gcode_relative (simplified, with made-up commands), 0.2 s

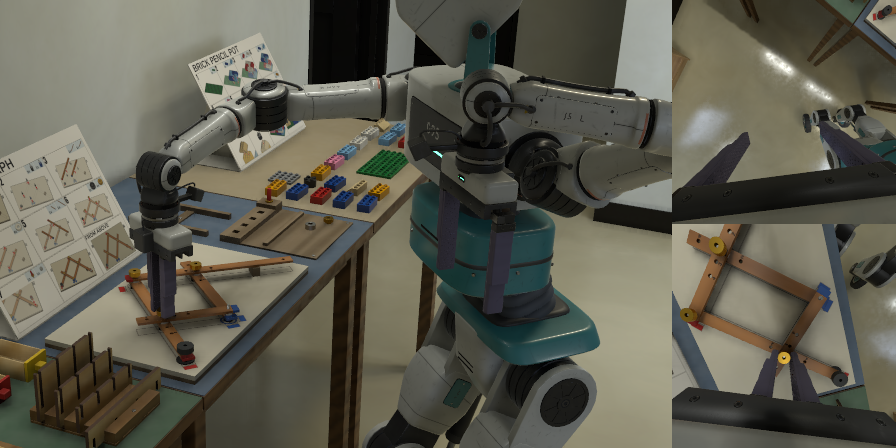R 594 -133 62, 0 -1 -100, -37 93 -1, 22. L 282 403 321, 0 0 -100, 0 -100 0, 128. Base. Camera 924 1537 942, -34 -86 -39, -94 35 4

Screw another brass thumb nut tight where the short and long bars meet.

T1 G91 G1 X0.0 Y0.0 Z0.0 A-0.1 B-0.1 C-11.9 S0.0
